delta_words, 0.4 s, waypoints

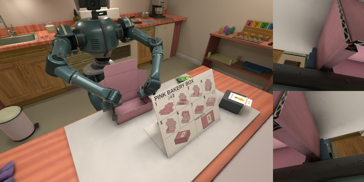R -170 578 574, -27 82 50, -87 0 -49, 9. L 34 586 679, -26 85 46, -87 0 -49, 13. Base. Camera 1426, -1 61 79, 100 1 0

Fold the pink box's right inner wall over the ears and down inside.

R right 4 down 10 near 1 tipaway 0 close 3 L left 1 up 1 away 3 tipaway 2 tipleft 1 B500500500
